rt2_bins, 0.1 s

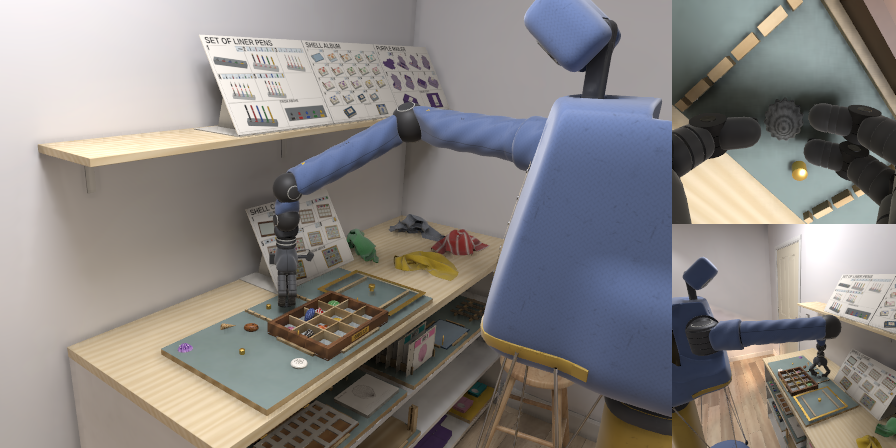R 843 -119 36, 0 1 -100, -66 75 0, 34, tips 0 -29 158, 15 27 160, -15 27 160. Base. Camera -80 1105 772, 50 -81 -30, -85 -53 3

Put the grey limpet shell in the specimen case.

0 128 128 125 128 128 128 198 128 128 128 128 128 128 128 128 128 128 128 128
